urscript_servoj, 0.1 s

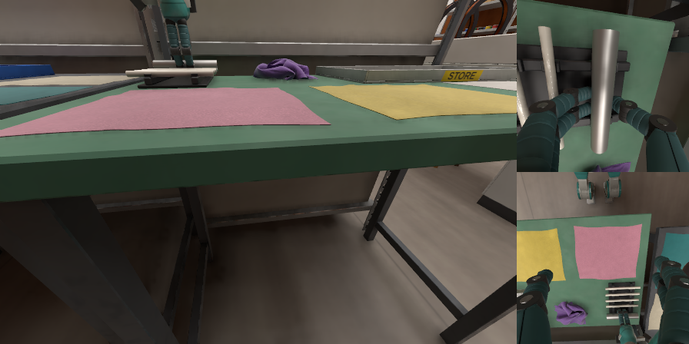R joints 141 39 -54 93 119 -115 7, 372 10 265, 0 0 -100, 0 100 0, 126, tips 0 -75 146, 12 74 147, -12 74 147. L joints 120 26 -65 30 -103 86 30, 738 82 32, 23 -1 -97, 97 0 23, 19, tips 0 17 145, 12 -19 146, -12 -19 146. Torso joints 361. Base. Head -9 31. Camera 181 -13 45, 84 -13 -52, -15 -99 0
servoj([2.4573, 0.6890, -0.9349, 1.6214, 2.0836, -2.0090, 0.1168]) # right
rq_move(0) # right
set_thumb([0.000, -0.075, 0.146]) # right
set_index([0.012, 0.074, 0.147]) # right
set_middle([-0.012, 0.074, 0.147]) # right
servoj([2.0992, 0.4557, -1.1371, 0.5268, -1.8048, 1.5022, 0.5193]) # left
rq_move(216) # left
set_thumb([0.000, 0.017, 0.145]) # left
set_index([0.012, -0.019, 0.146]) # left
set_middle([-0.012, -0.019, 0.146]) # left
set_torso([0.361])
set_base([0.000, 0.000, 0.0000])
set_head([-0.1491, 0.5485])

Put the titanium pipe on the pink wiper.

servoj([2.0993, 0.4566, -1.1369, 0.5293, -1.8047, 1.5029, 0.5205]) # left
rq_move(246) # left
set_thumb([0.000, 0.005, 0.140]) # left
set_index([0.012, -0.011, 0.143]) # left
set_middle([-0.012, -0.010, 0.143]) # left
set_base([0.000, 0.000, 0.0001])
